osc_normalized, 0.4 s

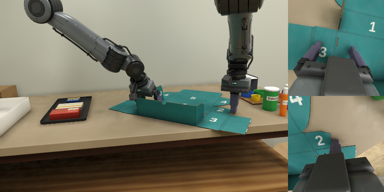R 367 -234 20, 1 0 -100, -7 -100 0, 0. L 307 99 20, 51 -4 -86, -7 -100 0, 94. Base. Camera -501 -320 317, 84 46 -28, 47 -88 -4

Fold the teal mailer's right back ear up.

[0.017, 0.063, -0.051, 0.000, 0.000, 0.000, 0.99, 0.000, 0.000, 0.000, 0.000, 0.000, 0.000, -1.00, 0.000, 0.000, 0.000]
